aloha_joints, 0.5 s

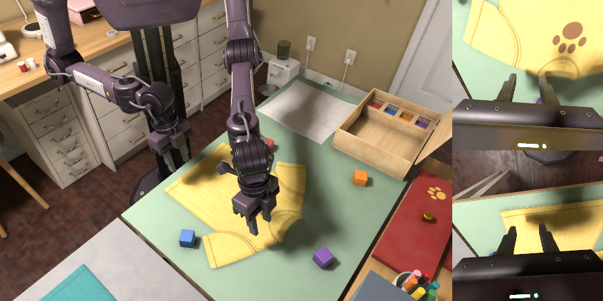R joints -11 11 -33 112 -17 -84 24, 353 -31 78, 19 10 -98, -47 88 0, 40. L joints 28 -3 -22 63 10 -82 40, 611 107 78, 18 9 -98, -47 88 0, 40. Torso joints 854. Base. Camera 978 -103 759, -66 23 -72, 33 94 -1
[0.493, -0.052, -0.383, 1.101, 0.167, -1.434, 0.694, 0.36, -0.196, 0.195, -0.574, 1.963, -0.295, -1.473, 0.414, 0.36, 0.854, 0.000, 0.000, 0.000]

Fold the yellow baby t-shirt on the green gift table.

[0.503, -0.066, -0.353, 1.056, 0.158, -1.414, 0.689, 0.36, -0.181, 0.183, -0.573, 1.925, -0.300, -1.474, 0.403, 0.36, 0.855, 0.000, 0.000, 0.000]
